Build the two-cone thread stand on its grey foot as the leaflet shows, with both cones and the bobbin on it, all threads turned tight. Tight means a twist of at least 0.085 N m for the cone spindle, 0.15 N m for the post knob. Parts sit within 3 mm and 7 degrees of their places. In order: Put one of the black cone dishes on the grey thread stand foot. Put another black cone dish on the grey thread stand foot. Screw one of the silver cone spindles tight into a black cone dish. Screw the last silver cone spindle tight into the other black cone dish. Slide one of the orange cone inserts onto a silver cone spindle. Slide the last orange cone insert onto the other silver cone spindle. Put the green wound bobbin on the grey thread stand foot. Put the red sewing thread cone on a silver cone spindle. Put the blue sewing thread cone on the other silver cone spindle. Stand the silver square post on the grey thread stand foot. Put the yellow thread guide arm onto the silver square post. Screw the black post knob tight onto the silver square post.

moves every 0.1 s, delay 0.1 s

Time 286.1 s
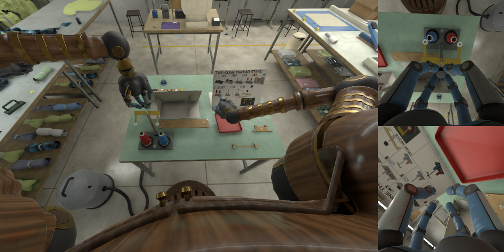C559 R564681405504562579403520489044t500468679i532500679m500532679r468500679e644576329 L443626362500600500441500420022t500521678i521500677m499479678r479501678e358534303 E489558

L500505499500461500500e504495503
L500505499500458500500e505493503
L499505499500457500500e503495502
L498506499500456499500e503497502
L498506499500457500500e503496502
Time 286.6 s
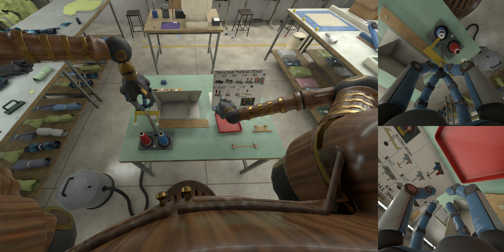C559 R564681405504562579403520489044t500468679i532500679m500532679r468500679e643576329 L442629362500600500517500402022t500521678i521500677m499479678r479501678e360531304 E489558

L499506499500457500500i491501495m501508496r509500495e503496502
L499505499501457500500e504495502
L499506499501457500500e504495502
L499506498500457499500e504495502
L499505499500457499500e505495503
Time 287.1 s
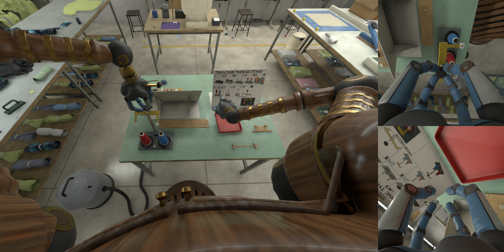C559 R564680405504562579403520489044t500468679i532500679m500532679r468500679e644576329 L442632362500600500580500441022t500521678i521500677m500479678r479501678e362528304 E489558

L499505499500458500500e503499503
L499505499500463500500e497514503
L499504499501470500500e495516502
R499499499 L499503499501480500500
L499501498500489500500
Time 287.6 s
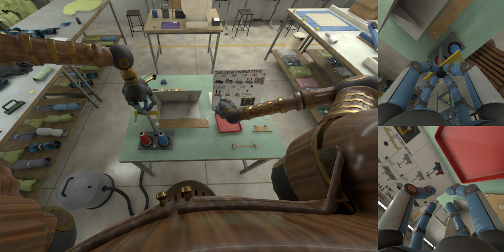C559 R564680405504562579403520489044t500468679i532500679m500532679r468500679e644576329 L442635362500600500600500506022t500521678i521500677m500479678r479501678e362529305 E489558

L499500498500494500500
hold
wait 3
L500500498
L500501498m499508496
L500502498
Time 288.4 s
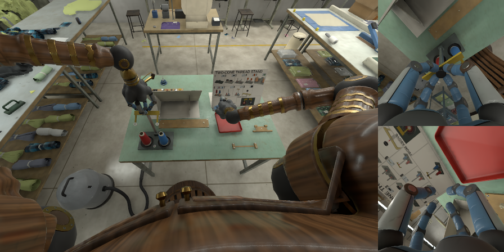C559 R564681405504562579403520489044t500468679i532500679m500532679r468500679e644576329 L442636362500600500599500514022t500521678i521500677m500479678r479501678e362529305 E489558

L499503498
L499505498
L499505498
L500505498
L500505499
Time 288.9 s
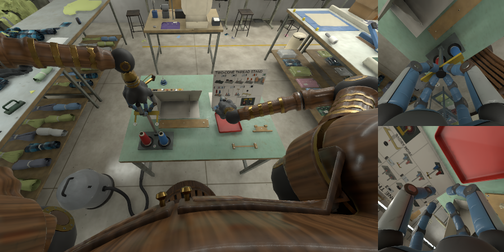C559 R564681405504562579403520489044t500468679i532500679m500532679r468500679e644576329 L442638362500600500599500514022t500521678i521500677m500479678r479501678e362531306 E489558

L499503499
L499499498
hold
hold
hold
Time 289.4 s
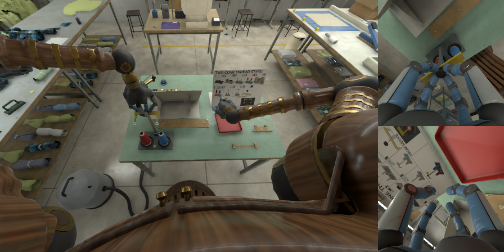C559 R564681405504562579403520489044t500468679i532500679m500532679r468500679e643576330 L442639361500600500599500514022t500521678i521500677m500479678r479501678e362531306 E489558

hold
hold
L499500499500520500500
L499500499500540500500e497510501
L499500499500546500500
L499500499500547500500e498510502
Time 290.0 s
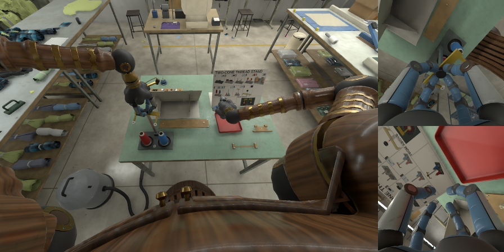C559 R564680405504562579403520489044t500468679i532500679m500532679r468500679e644576329 L442639361500600500597500474022t500521678i521500677m499479678r479501678e361533306 E489558

L500500499500547500500
L500500499500547500500e500509503
L499500499500547500500
L499500499500547499500e498509501
L500500498500547499500
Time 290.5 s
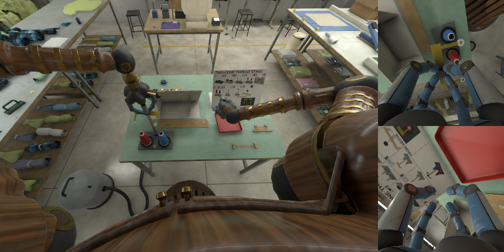C559 R564681405504562579403520489044t500468679i532500679m500532679r468500679e643576329 L442639362500600499538499407022t500521678i521500677m499479678r479501678e359538306 E489558

L500500499500547500500e499509502
L500499499500547500500
L500499499500547500500e500506502
L499500499501547500500
L499500498501546500500m501508497e501506502
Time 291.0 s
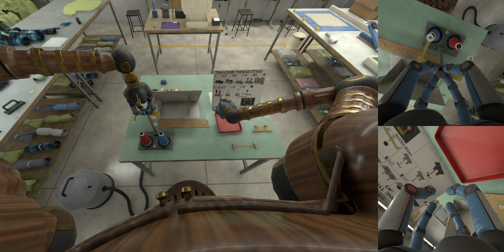C559 R564681405504562579403520489044t500468679i532500679m500532679r468500679e644576329 L442639362500600499449499414022t500521678i521500677m499479678r479501678e358542306 E489558

L500499498500546500500
L500500499500547500500e500507502
L499500499500547500500
L499500499500547500500e501504502
L500500499500547500500
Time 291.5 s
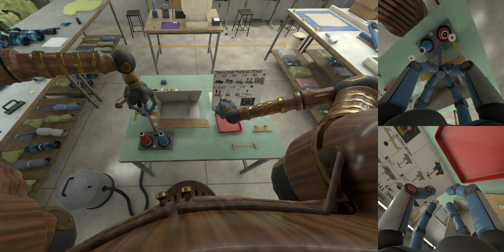C559 R564681405504562579403520489044t500468679i532500679m500532679r468500679e644576329 L442639362500600499400500497022t500521678i521500677m500479678r479501678e358545306 E489558

L500499498500547500500e501505502
L499500498500547500500
L499500499500546500500e499507501
L499499498500546500500e500504501
L500500498500545500500
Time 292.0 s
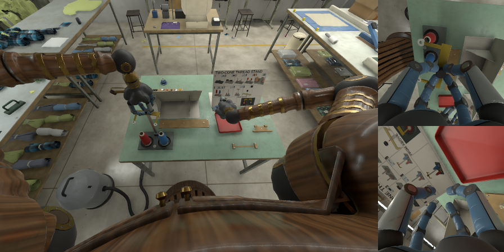C559 R564681405504562579403520489044t500468679i532500679m500532679r468500679e644576329 L442639362500600499430500571023t500521678i521500677m500479678r479501678e357548306 E489558

L500499499500545500500e501505502
L499499499500545500500
L499500499501545500500e499504500
L499500499501545500500t500493496i491502495m501509495r508499496
L500499498500544500500e500504501
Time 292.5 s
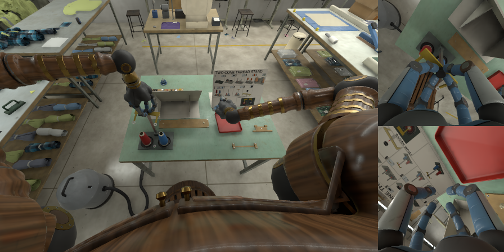C559 R564681405504562579403520489044t500468679i532500679m500532679r468500679e644576329 L442639362499600500519500598022t500521678i521500677m500479678r479501678e356550305 E489558

L500499498500544500500e502503502
L499500499500545500500t500494497i492501496m500507496r507500497
L499499499500532499500t500498499i497500499m500503499r503500499e501504501
L499499498500514500500t500501500i501500500m500500501r499500500
L499500498500503500500t500501500i501500500m500499500r499500500
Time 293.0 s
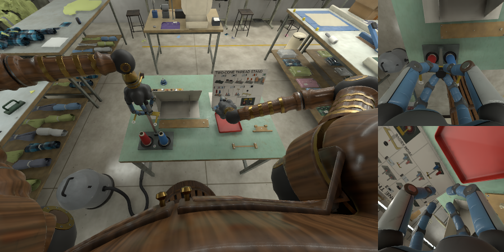C559 R564680405504562579403520489044t500468679i532500679m500532679r468500679e644576329 L442639362500600500574500567024t500522678i522500678m500478679r478500678e356550305 E489558

L500500499500496500500t500502500i502500500m500498500r498500500
L500500499500481500500t500502500i502500500r498500500
L500500499500464500500t500504500i504500500m500496500r496500500e502498502
L499500499500456500500i503500500m500496500
L499499499500455500500t500503500r497500500e501497501
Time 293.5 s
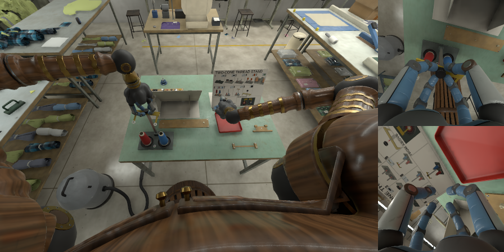C559 R564680405504562579403520489044t500468679i532500679m500532679r468500679e644576329 L442639362500600500536500593032t500526678i526500677m500474678r475500678e356550305 E489558

L499499498500455500500t500502501i502500501r497500501
L500499498500455500500i502500501m500498500e502498502
L500499499501455500500
L500499499500455501500t500501500e501499502
L499500499500455500500e504496503
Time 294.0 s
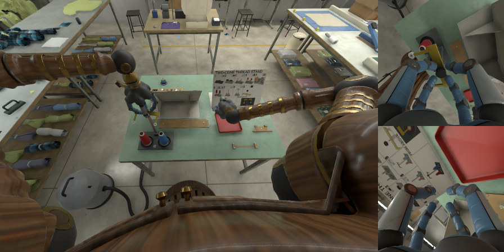C559 R564681405504562579403520489044t500468679i532500679m500532679r468500679e644576330 L442639361500600500450500587037t500528679i528500678m500472678r472500679e357548306 E489558

L499500499500455500500
L499499498500455500500
L499499499500455500500e502498502
L499499499500455500500
L500499499500455500500e502498502
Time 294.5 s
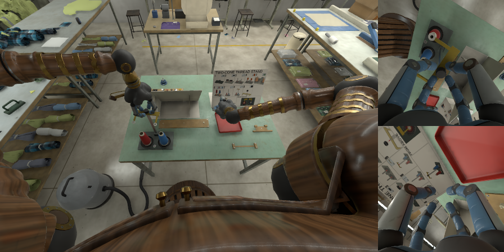C559 R564680405504562579403520489044t500468679i532500679m500532679r468500679e644576329 L442639362499600500403500525038t500529679i528500678m500471678r472500679e357547306 E489558

L500500498500455500500e504496503
L500500499500455500500
L499499499500455500500e501498501
L499499499500455500500
L499499499500455500500e502495501
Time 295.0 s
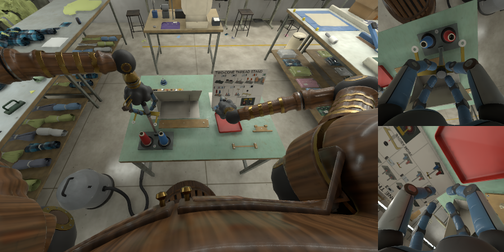C559 R564681405504562579403520489044t500468679i532500679m500532679r468500679e644576329 L442639362499600499419499441038t500529679i528500678m500471678r472500679e358544306 E489558

L499499498500455500500
L500499498500455500500e503496502
L500500499500455500500
L499500499500455500500e503496502
L499499498500455500500
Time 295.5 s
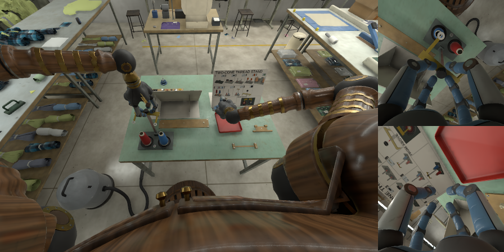C559 R564681405504562579403520489044t500468679i532500679m500532679r468500679e644576329 L442639362500600499504499400038t500529679i528500678m500471678r472500679e359540306 E489558

L499499499501455500500e501495500
L500499499501455500500
L500499499500456500500e502494501
L499499499500456500500
L499499498500455500500e503494501
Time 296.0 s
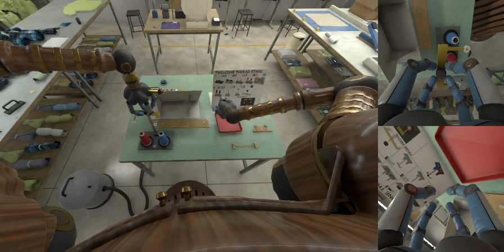C559 R564681405504562579403520489044t500468679i532500679m500532679r468500679e644576329 L442639362500600499579500439038t500529679i528500678m500471678r472500679e360537306 E489558

L500500498501455500500t500498500i499500500m500501500r502500500
L499499499501455500500t500492500i493500500m500507500r508500500e503494501
L499499499500455500500t500488500i489500500m500511500r512500500
L499499498500467500500i490500500m500511500r506500500e502496501
L499500498500486500500t500500499i500500499m500502500r503500499
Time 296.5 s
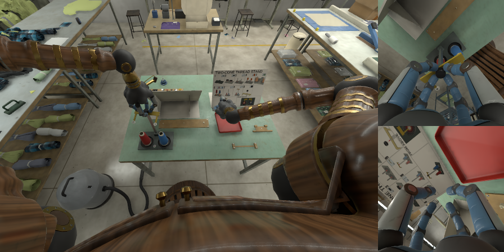C559 R564681405504562579403520489044t500468679i532500679m500532679r468500679e644576329 L442639362500600500599500515024t500520680i522500680m500477680r478500680e361533306 E489558

Lt500498497i496499496m500505496r506500496
Lt500494496i491499495m500509494r511500494
Lt500491496i487499494m499512493r513500493
Lm499511494
L499499499501505500500
